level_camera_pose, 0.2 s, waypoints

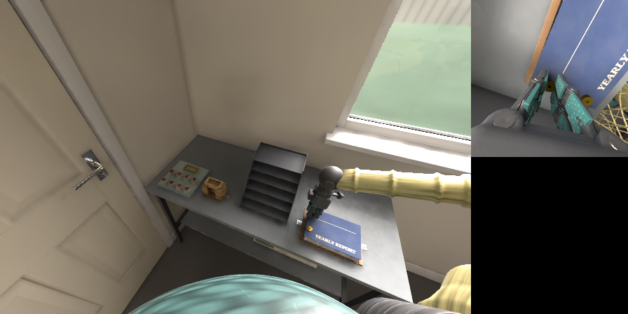R 348 739 434, 0 100 0, -30 0 -95, 17. Base. Head -11 43. Camera 802, 0 68 73, 100 0 0
R587685358500600500470500405017 B500500500 E500500

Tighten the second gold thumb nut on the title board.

R587685358500600500462500408000 B501500500
